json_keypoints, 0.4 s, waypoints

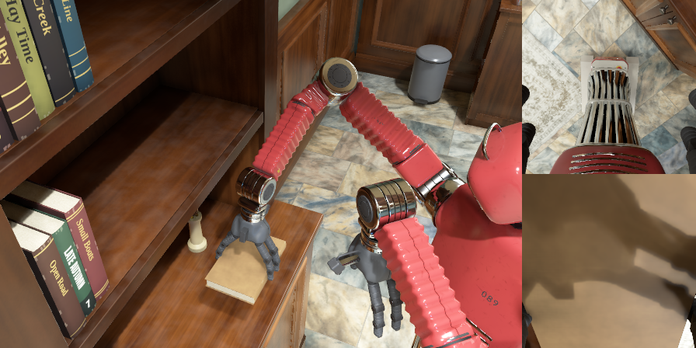R 520 -335 1032, 14 10 -98, -70 72 -3, 126, tips 18 -74 145, 18 73 145, -18 73 146, -18 -74 145. L 400 -4 1256, 1 1 -100, 1 -100 -1, 126, tips 18 74 147, 18 -74 147, -18 -74 147, -18 74 147. Camera 787 450 2043, -27 -71 -65, -93 36 0
{"right": {"points": [503.1, -346.5, 1150.5, 571.3, -387.4, 1034.6, 469.7, -282.5, 1030.0], "thumb": [18.5, -74.4, 145.0], "index": [18.4, 72.9, 145.5], "middle": [-18.4, 72.5, 146.1], "ring": [-18.4, -73.9, 145.4]}, "left": {"points": [399.1, -5.5, 1375.9, 400.2, -77.0, 1255.0, 399.4, 69.1, 1256.8], "thumb": [18.4, 74.0, 146.6], "index": [18.4, -74.0, 146.6], "middle": [-18.4, -74.0, 146.6], "ring": [-18.4, 74.1, 146.5]}}

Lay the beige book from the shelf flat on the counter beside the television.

{"right": {"points": [540.7, -352.0, 1037.8, 606.6, -388.3, 922.3, 510.8, -292.1, 917.2], "thumb": [18.4, -42.7, 150.9], "index": [18.4, 23.7, 150.5], "middle": [-18.4, 19.4, 149.2], "ring": [-18.4, -20.8, 150.1]}, "left": {"points": [398.7, -5.7, 1375.8, 399.7, -77.2, 1254.9, 399.0, 68.9, 1256.8]}}
